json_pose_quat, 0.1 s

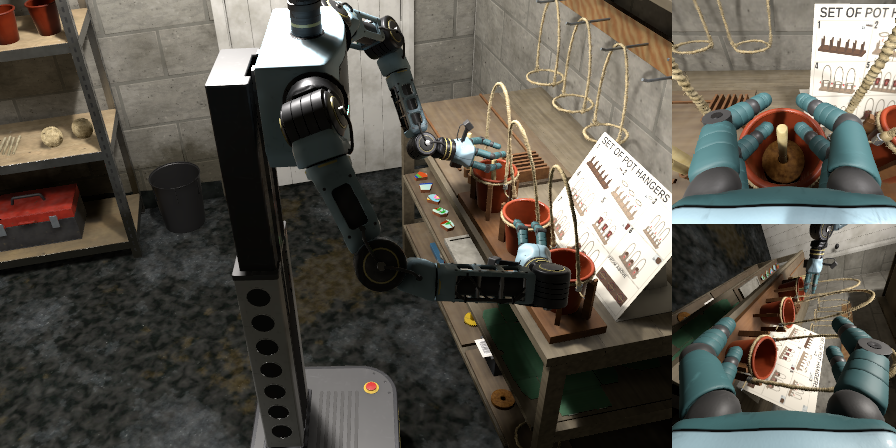R 475 -178 1012, -3 92 -38, 18 38 91, 100, tips 19 -58 131, 19 58 131, -19 58 131, -19 -58 131. L 508 342 934, 94 18 -28, 18 -98 0, 24, tips 18 20 131, 19 -21 131, -19 -20 131, -19 20 131. Base. Camera 190 -1320 1931, -7 81 -59, 100 4 -7
{"right": {"position": [0.475, -0.178, 1.012], "rotation": [0.061, -0.066, -0.829, -0.552], "gripper": 0.100, "thumb": [0.019, -0.058, 0.131], "index": [0.019, 0.058, 0.131], "middle": [-0.019, 0.058, 0.131], "ring": [-0.019, -0.058, 0.131]}, "left": {"position": [0.508, 0.342, 0.934], "rotation": [0.056, -0.798, -0.074, -0.595], "gripper": 0.024, "thumb": [0.018, 0.020, 0.131], "index": [0.019, -0.021, 0.131], "middle": [-0.019, -0.020, 0.131], "ring": [-0.019, 0.020, 0.131]}, "base": [0.000, 0.000, 0.000]}

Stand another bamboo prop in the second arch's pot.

{"right": {"position": [0.475, -0.177, 1.012], "rotation": [0.061, -0.066, -0.828, -0.553]}, "left": {"position": [0.486, 0.336, 0.945], "index": [0.019, -0.020, 0.131], "middle": [-0.019, -0.021, 0.131]}}
